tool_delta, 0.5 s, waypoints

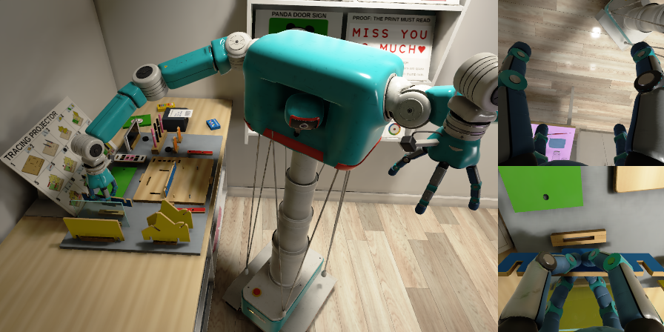R -469 764 745, 0 100 -1, 61 -1 -79, 6, tips 0 -8 122, 9 0 122, 0 11 122, -10 0 122. L 361 398 433, 0 100 0, -78 0 62, 126, tips 0 73 123, 73 0 123, 0 -73 123, -73 0 123. Base. Camera 862, 1 63 77, 100 -2 0

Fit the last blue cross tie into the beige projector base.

R562507435500501565494t500519486i472500478m500473479r528500479 L499500500500500500500 B500500500
